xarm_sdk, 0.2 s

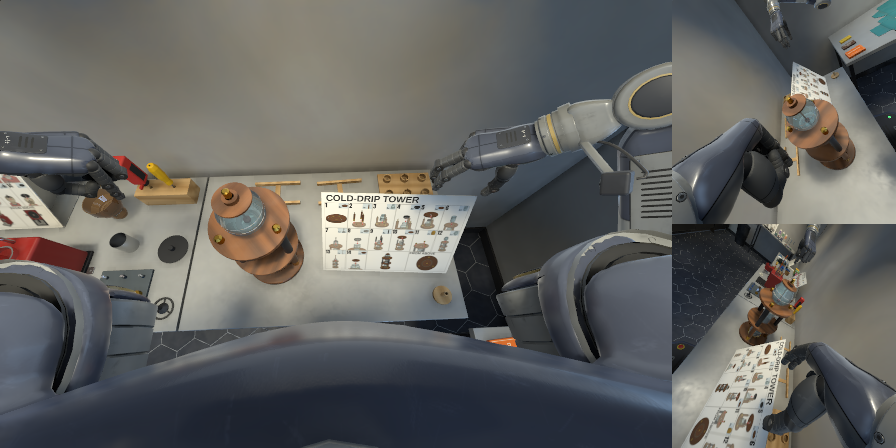R 334 -257 433, 2 5 -100, 23 97 5, 80, tips 15 -1 124, 24 94 125, 6 95 126, -10 40 66, -21 39 60. L 332 370 463, 2 -5 -100, -34 94 -5, 0, tips 21 -44 81, 17 -47 124, 6 -44 74, -10 -40 67, -22 -39 60. Base. Head -3 66. Camera 92 -2 828, 41 -2 -91, -5 -100 0
right.set_servo_cartesian([334.3, -257.3, 432.7, 177.2, 0.2, 166.6])
right.set_gripper_position(708)
right.move_thumb(14.9, -0.7, 124.2)
right.move_index(23.6, 94.0, 125.2)
right.move_middle(5.9, 94.6, 125.6)
right.move_ring(-9.9, 40.0, 66.0)
right.move_little(-21.4, 38.7, 59.7)
left.set_servo_cartesian([331.7, 369.8, 463.0, -176.9, -0.1, -160.2])
left.set_gripper_position(0)
left.move_thumb(20.7, -44.2, 80.6)
left.move_index(17.2, -47.4, 124.4)
left.move_middle(5.9, -43.7, 74.2)
left.move_ring(-10.3, -39.9, 66.5)
left.move_little(-22.0, -39.0, 59.5)
base.move(0.0, 0.0, 0.0)
head.move(-2.9, 65.9)

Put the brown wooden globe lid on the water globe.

right.set_servo_cartesian([333.5, -315.1, 417.3, 177.2, 0.2, 163.1])
right.set_gripper_position(706)
right.move_thumb(15.0, -0.6, 124.3)
right.move_index(23.6, 94.1, 125.1)
right.move_middle(5.8, 94.7, 125.6)
right.move_ring(-9.9, 39.9, 66.0)
right.move_little(-21.2, 38.7, 59.8)
left.set_servo_cartesian([331.7, 369.6, 463.1, -176.9, -0.1, -160.2])
left.move_thumb(21.3, -44.6, 80.8)
left.move_index(16.8, -47.8, 124.8)
left.move_middle(5.8, -43.8, 74.9)
left.move_ring(-10.3, -39.6, 66.7)
left.move_little(-21.7, -39.0, 60.1)
base.move(-0.1, -0.1, 0.0)
